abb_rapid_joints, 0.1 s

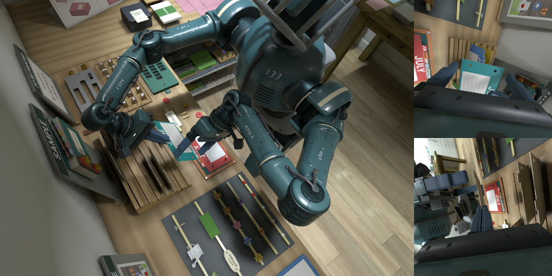R joints 89 8 -82 50 -46 109 -27, 452 9 233, -69 36 -63, 68 -1 -74, 0. L joints 105 32 -96 137 59 -93 15, 403 80 219, 67 0 -74, 74 0 67, 110. Torso joints 369. Base. Camera 609 367 936, -33 -37 -87, -83 55 9
T_ROB_R: MoveAbsJ [88.8,7.7,-82.3,50.2,-45.7,109.0,-27.0], vmax, fine, tool0;
T_ROB_R: g_MoveTo 0.2;
T_ROB_L: MoveAbsJ [104.5,31.6,-96.0,136.9,58.9,-93.2,15.3], vmax, fine, tool0;
T_ROB_L: g_MoveTo 109.6;
Set_torso [368.7];
Set_base [0.0,0.0,0.0];

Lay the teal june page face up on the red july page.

T_ROB_R: MoveAbsJ [88.8,7.8,-82.3,50.3,-45.7,109.0,-27.0], vmax, fine, tool0;
T_ROB_L: MoveAbsJ [103.2,32.0,-97.5,135.9,56.5,-92.0,14.6], vmax, fine, tool0;
Set_base [-0.1,-0.1,0.0];
